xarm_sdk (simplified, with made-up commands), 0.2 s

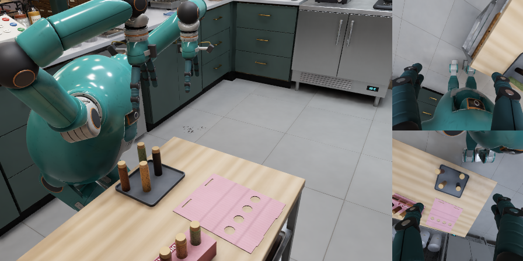R 290 -235 1128, 0 0 -100, 0 100 0, 126, tips 0 -75 146, 12 74 147, -12 74 147. L 366 71 1042, 0 0 -100, 0 -100 0, 126, tips 0 75 145, 12 -74 147, -12 -74 147. Base. Camera 566 -1014 1491, -15 84 -52, 99 15 -3
right.set_servo_cartesian([290.1, -235.2, 1127.5, -180.0, -0.1, 180.0])
right.set_gripper_position(850)
right.move_thumb(0.0, -74.9, 145.6)
right.move_index(11.5, 73.6, 146.7)
right.move_middle(-11.5, 73.6, 146.7)
left.set_servo_cartesian([366.3, 70.9, 1041.7, 179.9, 0.1, 0.1])
left.set_gripper_position(850)
left.move_thumb(0.0, 75.1, 145.4)
left.move_index(11.5, -74.0, 146.6)
left.move_middle(-11.5, -74.0, 146.6)
base.move(0.0, 0.0, 0.0)

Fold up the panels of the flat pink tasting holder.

right.set_servo_cartesian([288.8, -234.5, 1128.0, -180.0, 0.0, 179.9])
left.set_servo_cartesian([365.0, 71.5, 1042.2, 179.9, 0.0, 0.1])
base.move(4.8, -3.8, 1.3)
